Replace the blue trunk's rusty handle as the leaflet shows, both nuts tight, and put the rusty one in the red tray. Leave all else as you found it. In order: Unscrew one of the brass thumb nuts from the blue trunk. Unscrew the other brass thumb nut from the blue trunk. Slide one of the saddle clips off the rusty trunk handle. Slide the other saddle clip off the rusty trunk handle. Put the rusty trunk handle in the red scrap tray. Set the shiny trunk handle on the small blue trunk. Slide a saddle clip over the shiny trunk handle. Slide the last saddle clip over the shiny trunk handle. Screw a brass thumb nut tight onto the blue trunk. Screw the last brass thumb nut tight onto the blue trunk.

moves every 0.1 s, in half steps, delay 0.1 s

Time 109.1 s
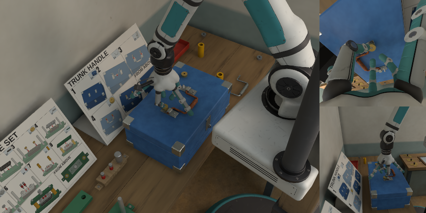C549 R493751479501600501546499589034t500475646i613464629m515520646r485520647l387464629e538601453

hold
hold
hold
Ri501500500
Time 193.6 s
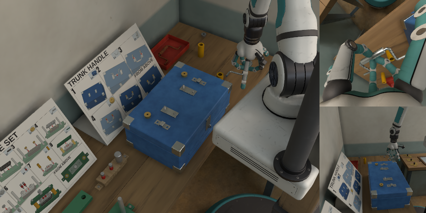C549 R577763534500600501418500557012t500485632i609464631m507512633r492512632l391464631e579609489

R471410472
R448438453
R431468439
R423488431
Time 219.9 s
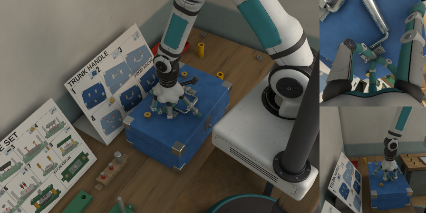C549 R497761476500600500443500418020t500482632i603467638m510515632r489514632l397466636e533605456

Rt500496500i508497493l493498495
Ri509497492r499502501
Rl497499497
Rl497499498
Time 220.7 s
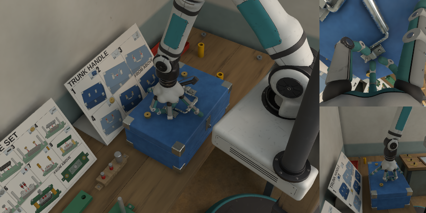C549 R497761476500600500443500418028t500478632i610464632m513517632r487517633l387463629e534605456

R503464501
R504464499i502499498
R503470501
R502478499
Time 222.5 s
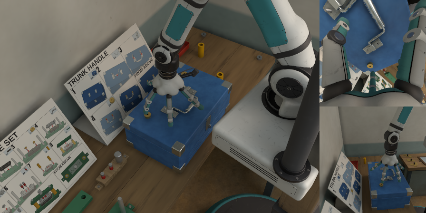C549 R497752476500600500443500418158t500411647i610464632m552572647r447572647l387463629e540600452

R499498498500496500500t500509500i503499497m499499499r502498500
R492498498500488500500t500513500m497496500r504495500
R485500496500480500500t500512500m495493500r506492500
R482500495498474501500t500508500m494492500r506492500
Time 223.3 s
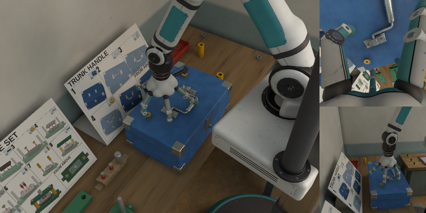C549 R491752474500600500470500405129t500428647i610464631m543559647r457559647l387463629e537601451

R482498495500460500500t500506500m493491500r506491500
R482498495500458500500t500507500m493491500r507491500
R483498497500460500500t500507500m493491500r507491500
R482496498498460501500t500508500m493490500r507491500
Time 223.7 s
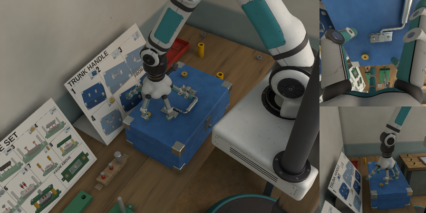C549 R486752473500600500500500400107t500435647i611464631m535548647r465548647l387463629e535603451

R482498495498460501500t500508500m493490500r507491500
R482498495500462500500t500508500m493490500r507490500
R482498495501466502500t500508500m493490500r507490500
R482498495501468502500t500509500m493490500r507490500
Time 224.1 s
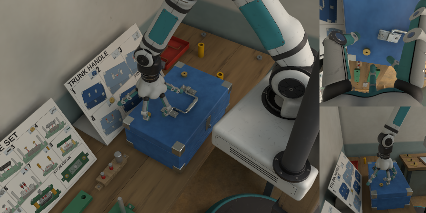C549 R482752472500600500529500404083t500444647i611464631m527537647r473538647l387463629e533604450

R483498497500472500500t500510500m493490500r507490500
R483498497500476500500t500511500m493490500r507490500
R488498496498482501500t500511500m493490500r507490500
Rt500512500m497495500r504495500
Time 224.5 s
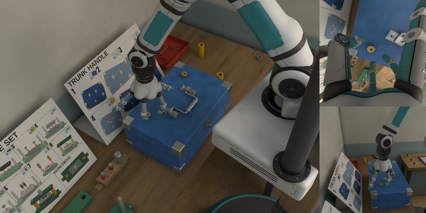C549 R477752472500600500548500412056t500456647i611464631m519526647r481527647l387463629e531605450

Rt500512499m497496499r504495499
R503498501t500512499
Rt500501499i502499498
Rt500503499i501500499m497496499r503496499l501500501
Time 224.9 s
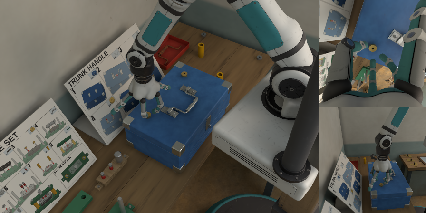C549 R477752471500600500550500413038t500470646i611464631m515521646r485521647l387463629e531605450

Rt500501500i502499498m500499500r500499500l500500499
Rt500504500
Rt500503501l499500499
Rm500501500r500501500
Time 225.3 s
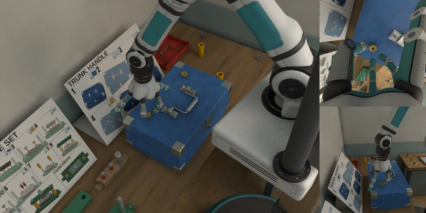C549 R477752471500600500550500413035t500472646i611464631m514519646r486519646l390464632e531605450

Rt500502499i500500499m498498499r502498499l498499498
Rt500501500i501500499m500501500r500501500l497499497
Rt500501500i502499498l497499497
Rt500501501m501501501
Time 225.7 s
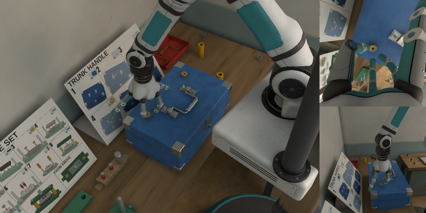C549 R477752471500600500550500413033t500474646i610464632m514519646r486519646l390464632e531605450

Ri503499497
Ri501500499l497499497
hold
hold
R503510501
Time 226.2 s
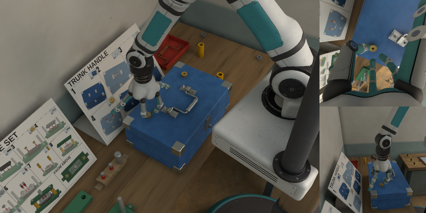C549 R477752471500600500550500413034t500475647i613463629m515520647r485520646l389464631e531605450

R503522501
R504524499
R504522499
R504518499
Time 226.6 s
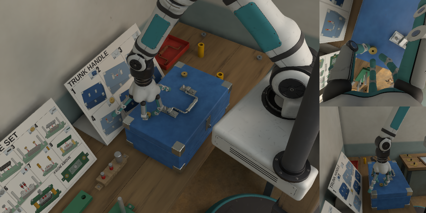C549 R477756471500600499550500413034t500475647i613463629m515520647r485520646l389464631e528608451

R503514501
hold
hold
hold
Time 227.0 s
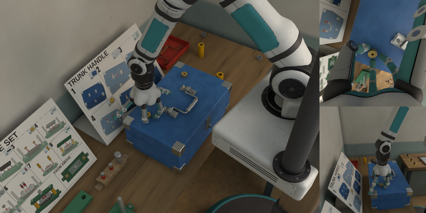C549 R477759471500600500550500413034t500475647i613463629m515520647r485520646l389464631e527609452

hold
Rt500502500m499498500r500499500l499500498
Rt500506500m497496500r502496500
Rm497496500
Rt500506500m497496500r503497501
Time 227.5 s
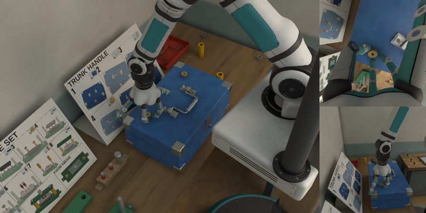C549 R477759471500600500550500413027t500480647i613463629m513517647r486518646l391465633e527609452

Rt500506500m496495500r503497500
Rt500506500r503496500
Rt500501499m499499499r503495499
Rt500503498m498497498r501498499
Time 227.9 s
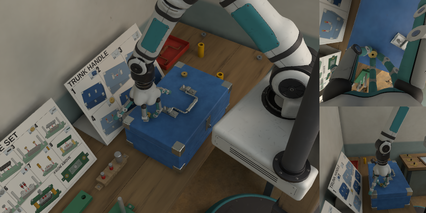C549 R477759471500600500550500413021t500483648i613463629m511515648r488516647l391465633e527609452

Rt500507496i497501502m496494496r503496497l497499498
R503500501t500509496i494502505l501500501
Rt500508496i494502505r504496497l504501503
Ri494502505l507502505
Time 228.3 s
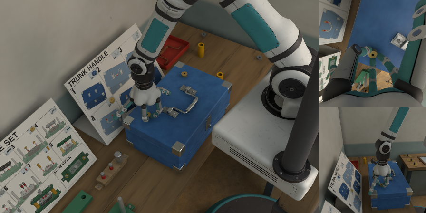C549 R477759471500600500550500413020t500484647i608465633m511515647r489515647l392465633e527609452

Ri494502505l506502505
Ri494502505m496494497l506502504
Ri494502504l506502504
R502496499i494502504l504501503
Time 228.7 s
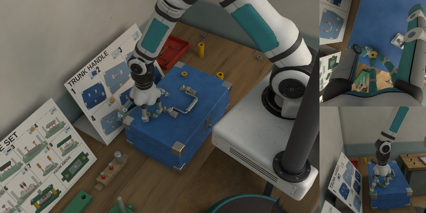C549 R477759471500600500550500413020t500484647i602467638m511515647r489516647l400467639e527609452

R502486499i494502504l505502503
R504474499t500506497i493502504
R509466503500494500500l501500500
R517464507500488500500i497501502l502500501
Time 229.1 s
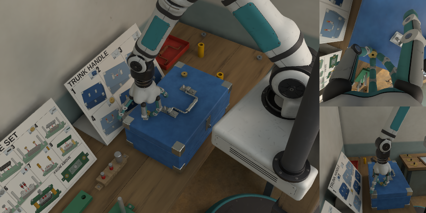C549 R477755472500600500551500414020t500484647i594469643m511515647r489516647l405469642e530606451

R536476517500480500500i497501501l503501501
R553488524500472500500
R560496527500470500500
R553498524500474500500t500508496i499501501m495493496r505494497l503501501
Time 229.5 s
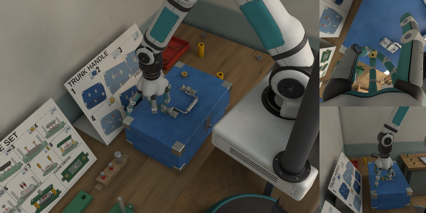C549 R487751476499600500566500425020t500484647i591470644m511515647r489516647l408470643e536602452

R541502518502482499500i499501501m494493495r505494496
R527504511502488499500m495493496l503501501
R515504504t500506497m496494497r504496497l501500501
hold
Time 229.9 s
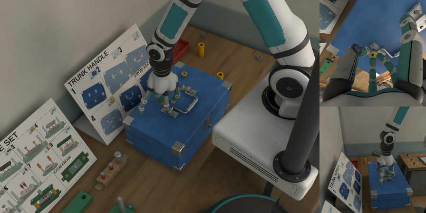C549 R493752479500600500573500432019t500484647i590471645m511515647r489515646l410471644e538602454

hold
Ri500499500
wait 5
R501500502
R502502503
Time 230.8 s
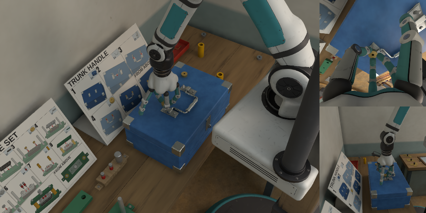C549 R493753479500600500573500432020t500484647i590470645m511515647r489516646l410471645e538602454

R504504502
R503506501
R502508499
R502508499
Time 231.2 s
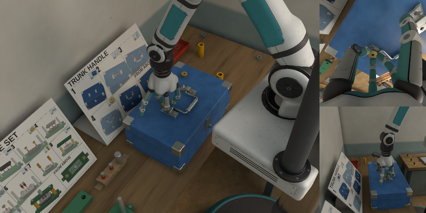C549 R493754479500600500573500432020t500484647i590470645m511515647r489516646l410471645e536603455

R503506501
R503506501
R504506499m495494496l499500499
R504504499
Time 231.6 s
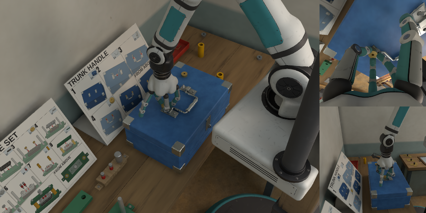C549 R493756479500600500573500432020t500484647i590470645m511515647r489516646l410471645e535604456

R503502501
R503500501
hold
Rt500508496m494494496r504495497l501500501
R503500501498524501500i499501500
R503500498498564501500m494493496r505494497
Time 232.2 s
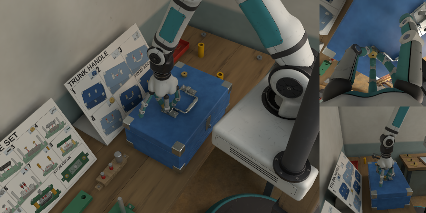C549 R493756479500600500572500430019t500484647i590470645m511515647r489516646l409471644e535604456

R503500498500592500500t500509496
R503498498500602500500
R503498498500602500500m493493495
R502500499500602500500t500509495
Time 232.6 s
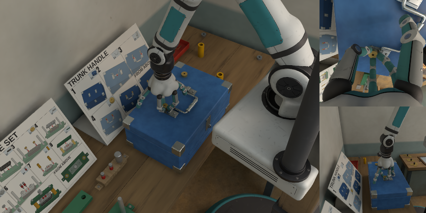C549 R493756479500600500512500401019t500484647i589471645m511514647r490515646l410471645e535604456

R502500499500604500500
R502500499500604500500
R502500499500604500500
R500498500500602500500
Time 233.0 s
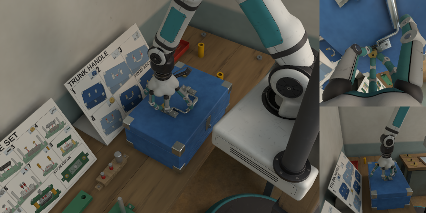C549 R493757479500600500439500421019t500484647i589471645m511514647r490515646l410471645e535604456

R501498502500602500500
R501498502500602500500
R501498502500604500500
R501500502501604502500
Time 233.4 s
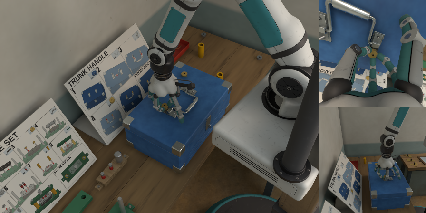C549 R493756479500600500401500485019t500484647i589471645m511514647r490515646l410471645e535604456

R501498502501602502500
R501498502498602501500
R501498502498602501500
R501498502500604500500
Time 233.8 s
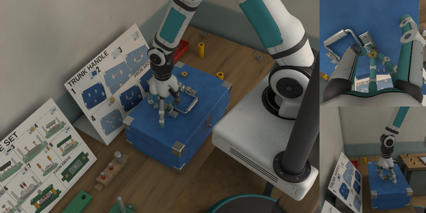C549 R493757479500600500419500559019t500484647i589471645m511514647r490515646l410471645e535604456

R501498502500604500500
R501498502501602502500
R502498503501602502500
R504498502500602500500t501510495m493494496r503494497l501500500
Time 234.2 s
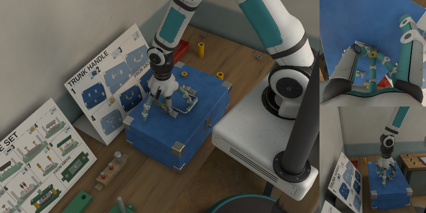C549 R493757479500600500483500599019t500484647i589471645m511514647r490515646l410471645e535604456

R504498502500602500500
R504498502500602500500
R503498501500604500500
R503498501500604500500
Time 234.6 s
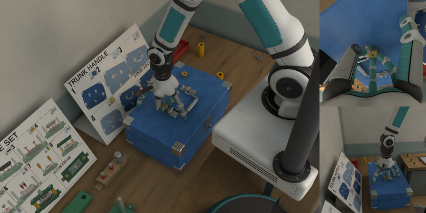C549 R493757479500600500557500582019t500483647i589471645m511514647r489514646l411471645e535604456

R504498502500602500500
R506498501500602500500
R504498499500602500500
R504498499500602500500
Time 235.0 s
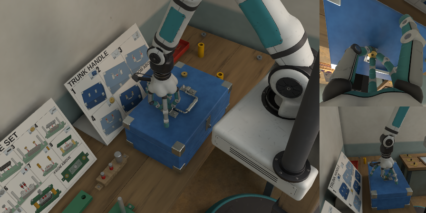C549 R493757479500600500598500519019t500483647i589471645m510514647r488514647l411471645e535604456

R504498499500576500500
R504498499500534500500t501510495r505495496
hold
hold
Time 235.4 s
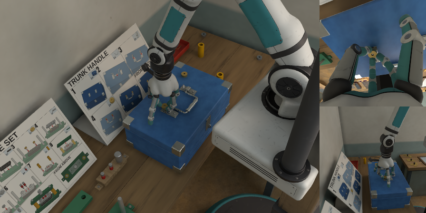C549 R493757479500600500597500475019t500483647i589471645m510514647r489515646l411471645e535604456

R503494501t501507497m496496498r504496498
R503492501500492500500t500502499m499499499r501499499
R504492499500456500500t500499500m500500499r499500500
R503494498501418502500m500500499
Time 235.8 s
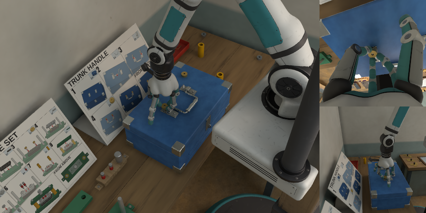C549 R493756479500600500599500488020t500482647i589471645m510514647r488515646l411471645e536604455

R502498499501400502500t500499499m501501500r499501500
R503500501500398500500m501502500r499502500
R503500501500398500500t500497499m503504500r498504500
R503498501500398500500r499503500
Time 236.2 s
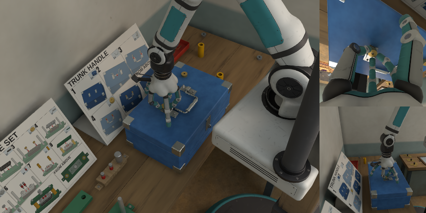C549 R493756479500600500580500560024t500481646i589471645m511516646r487516646l411471645e536603455

R503498501500398500500t500496500i504499498m502502500r500501500l496499498
R503498501500398500500t500498500i514495492l486496492
R503498501500398500500i516495491l484495491
R503498501500398500500i515495490l485495490
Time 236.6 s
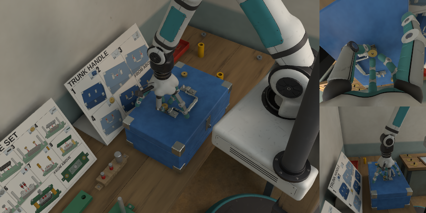C549 R493756479500600500515500599028t500478646i600468639m513518646r487517646l401468640e536604455

R503498501501398502500i511496491l488496491
R503498501501398502500i508497493l492497493
R503498501500398500500l494498495
R502498499500398500500
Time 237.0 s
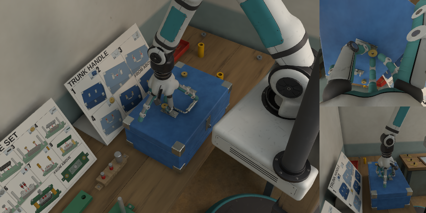C549 R493756479500600500442500581028t500478646i611464630m513518646r487517646l389464631e536603455

R502498499500398500500
R503498501500398500500i501500499
R503498501500398500500
R503498501500398500500
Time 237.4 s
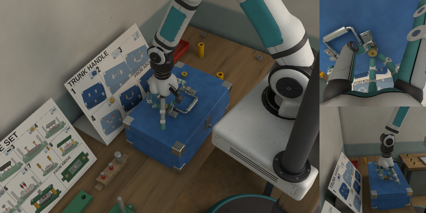C549 R493756479500600500402500518028t500478646i612464629m513518646r487517646l388463629e536603455

R503498501500398500500
R504500499500398500500
R504500499500396500500
R503498501501396502500
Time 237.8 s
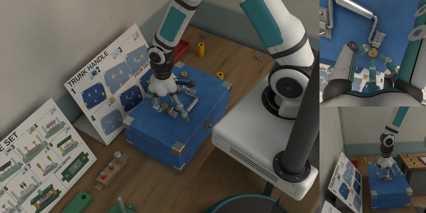C549 R493756479500600500417500444028t500478646i613464629m513518646r487517646l388463629e536604455

R503498501501398502500
R503498501500398500500
R503498501500398500500
R503498501500398500500
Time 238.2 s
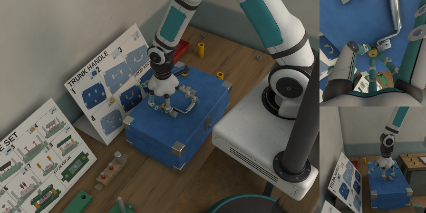C549 R493756479500600500480500402028t500478646i613464629m513518646r487517646l388463629e536604455

R504500499501398502500
R502502499501398502500
R502502499500398500500
R503500501500408500500
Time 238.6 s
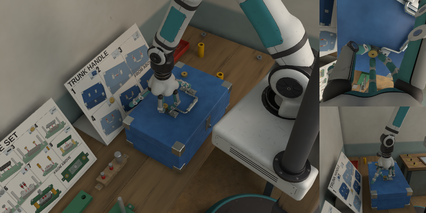C549 R493756479500600500555500416028t500478646i613464629m513518646r487517646l388463629e535604456

R503500501500446500500
R504498499501482502500
hold
R503498501
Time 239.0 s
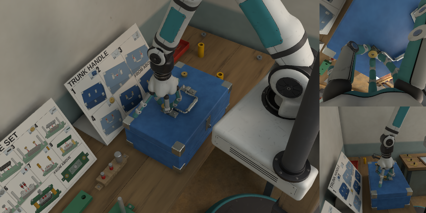C549 R493756479500600500573500432028t500478646i613464629m513518646r487517646l388463629e535604455

Rt500502500m499499500r501499500
Rt500504500m498497500r503497500
Rt500504500
Rt500504500m497497500r503497500
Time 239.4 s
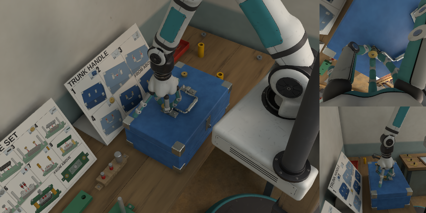C549 R493756479499600500573500432023t500481646i613464629m512516646r488516647l388463629e535604456

Rt500504500m497496500r500501500
Rt500499500
Rt500502499i499500501m499499499r502497499
Rt500505497i496501504m498497497r505494497l503501503
R503498501500510500500i494502505r504495498l506502505
R503498501500546500500t500504498i494502505r503496498
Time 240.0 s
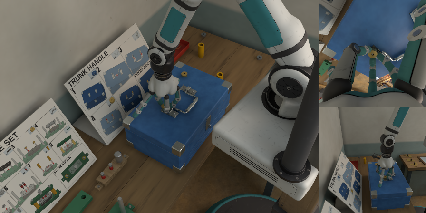C549 R493756479499600500572500431021t500482646i611464630m511515646r489516647l389463630e535604456

R503498501500584500500t500505497i494502505m498497498l506502505
R503498501500600500500t500506497i494502505m497496498r502494497l506502505
R503498501500602500500i494502505m496496498r503493497l506502505
R503498501500602500500t500506497i494502504m495496497r503492496l506502504
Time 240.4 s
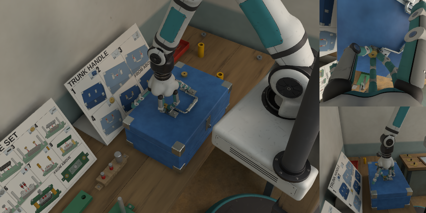C549 R493756479500600500520500402020t500483646i604466637m512514646r489516647l396466637e535604456

R502498499498602501500t500506497i494502504m494495497r504492496l505502503
R502498499498602501500r504493496l504502502
R503498501500602500500t500507497i495502503m494496497l505502503
R503498501500602500500l506502504
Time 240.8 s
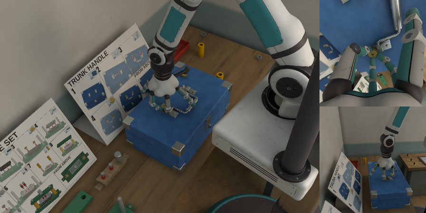C549 R493756479500600500446500416019t500483646i598468641m511514646r490515646l402468641e535604456

R503498501500604500500i496501502l506502504
R501498502500604500500i497501502l504501502
R501500502500602500500
R503500501500602500500i497501501
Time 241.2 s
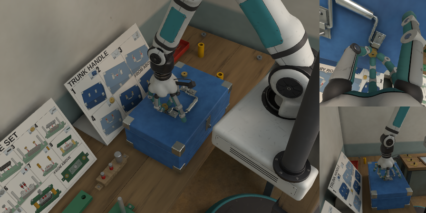C549 R493756479500600500402500478019t500483646i594470643m512514646r490514646l408470644e535604456

R503498501498602501500i499500500r504495497l501500500
R501498502498602501500m493496496l502501501
R501498502500602500500i498501501
R503498501500602500500
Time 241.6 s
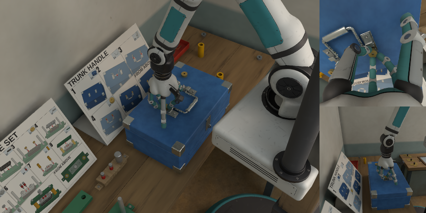C549 R493756479500600500415500552018t500483646i592470644m511513646r490514646l410471645e535604456

R503500501500602500500
R503500501500604500500m495497497
R503498501500602500500
R503498501500602500500
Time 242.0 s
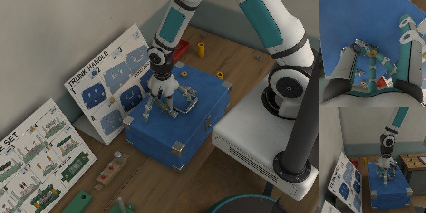C549 R493756479500600500476500597018t500483646i590471645m510513645r490514646l411471645e535604456

R503500501500602500500
R503500501501602502500
R503498501501602502500
R503498501500602500500
